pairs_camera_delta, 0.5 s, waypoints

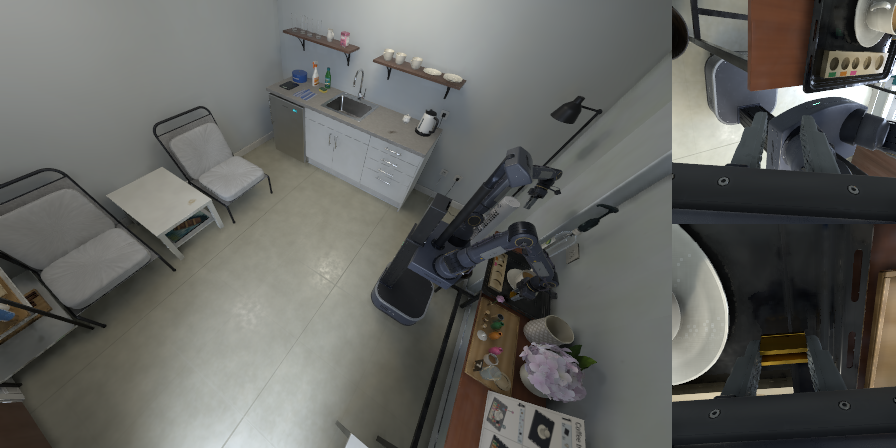R 985 393 1236, -9 61 79, -54 63 -55, 40. L 1217 -109 1426, -39 86 34, -39 18 -90, 31. Base. Camera 2167, 9 -60 -79

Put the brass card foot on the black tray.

R: position x=-3 y=+14 z=+19 grip=+15 | base forward=+0 left=+0 turn_left=+0.0
